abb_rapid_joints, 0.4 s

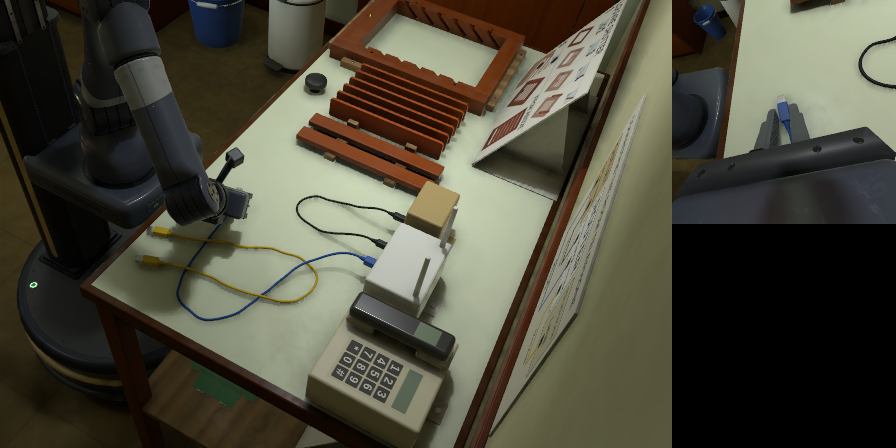R joints 29 31 98 33 86 -143, 381 -40 18, -14 71 -69, 98 19 -1, 18. Torso joints 324. Base. Camera 864 -737 923, -23 62 -75, 88 46 10
MoveAbsJ [29.3,30.9,97.9,33.4,86.3,-143.3], vmax, fine, tool0;
g_MoveTo 17.8;
Set_torso [323.7];
Set_base [0.0,0.0,0.0];

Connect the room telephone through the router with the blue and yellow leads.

MoveAbsJ [29.3,30.6,97.7,33.4,86.8,-143.0], vmax, fine, tool0;
g_MoveTo 0.0;
